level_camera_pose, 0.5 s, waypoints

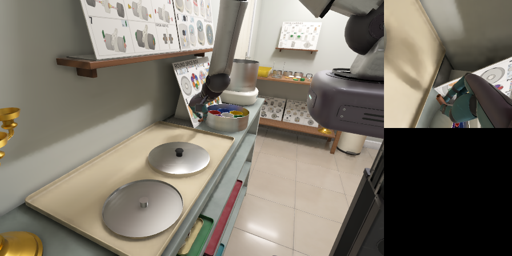R 57 323 864, 32 85 43, -81 0 59, 0, tips 16 36 125, 16 57 126, 7 44 67, -10 42 60, -21 40 54. Base. Camera 400, 2 40 92, 100 -4 0
R514581466532585543419500559000t500500500i500500500m500500500r500500500l500500500 B500500500

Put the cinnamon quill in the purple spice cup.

R532575486543585531441501581001t501507498i501493498r500500499l501500500
